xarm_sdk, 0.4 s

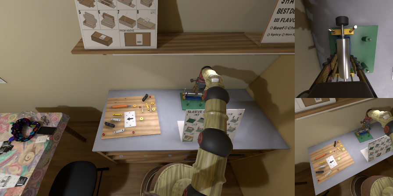R 854 -98 91, 0 0 -100, -99 -15 0, 43. Base. Camera 58 207 932, 60 14 -79, 22 -98 0
arm.set_servo_cartesian([854.1, -98.0, 90.8, -179.9, 0.1, -81.6])
arm.set_gripper_position(276)
base.move(0.0, 0.0, 0.0)

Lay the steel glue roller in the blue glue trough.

arm.set_servo_cartesian([854.9, -98.3, 85.9, -179.8, 0.0, -81.6])
arm.set_gripper_position(214)
